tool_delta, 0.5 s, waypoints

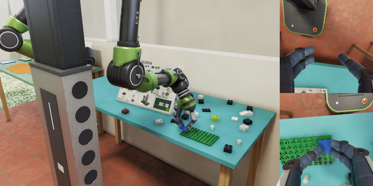R 203 529 956, -2 100 2, -75 -3 66, 14, tips 0 -15 145, 12 16 147, -12 16 147. L -329 444 1173, -1 100 0, -78 0 62, 50, tips 0 34 145, 12 -33 146, -12 -33 146. Base. Camera 581, -1 35 94, 100 2 0

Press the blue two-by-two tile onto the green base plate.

R500500513500500500486t500532482i500474487m500474487 L500500500500500500501t500500500i500500500m500500500 B500500500
